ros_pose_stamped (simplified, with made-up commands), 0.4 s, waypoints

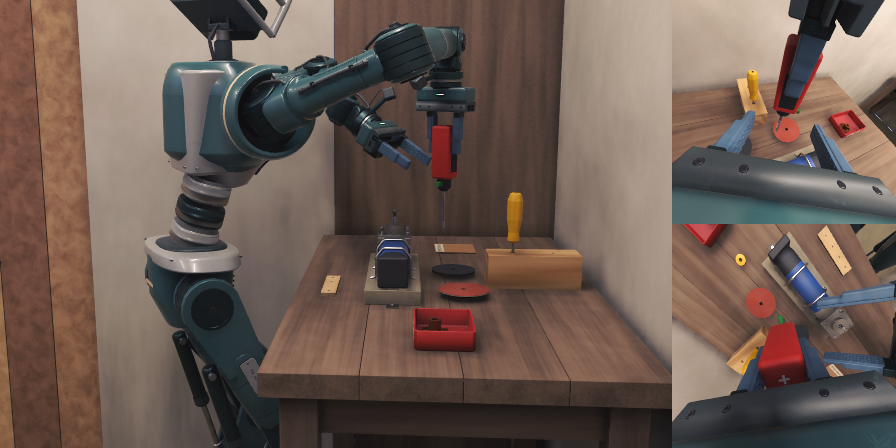R 404 -276 293, 0 1 -100, -51 86 0, 42. L 371 -216 262, 45 -74 -50, -86 -51 0, 78. Base. Camera -504 -1701 448, 42 89 -18, 91 -42 0
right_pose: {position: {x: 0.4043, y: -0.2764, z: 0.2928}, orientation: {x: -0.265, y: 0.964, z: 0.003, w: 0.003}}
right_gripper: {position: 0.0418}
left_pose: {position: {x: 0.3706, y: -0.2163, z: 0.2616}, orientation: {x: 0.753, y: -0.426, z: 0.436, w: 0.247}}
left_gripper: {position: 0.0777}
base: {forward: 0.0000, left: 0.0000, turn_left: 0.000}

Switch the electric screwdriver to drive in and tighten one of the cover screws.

right_pose: {position: {x: 0.4040, y: -0.2763, z: 0.2942}, orientation: {x: -0.266, y: 0.964, z: 0.003, w: 0.003}}
right_gripper: {position: 0.0319}
left_pose: {position: {x: 0.3774, y: -0.2349, z: 0.2516}, orientation: {x: 0.754, y: -0.426, z: 0.435, w: 0.246}}
base: {forward: -0.0001, left: -0.0001, turn_left: 0.000}
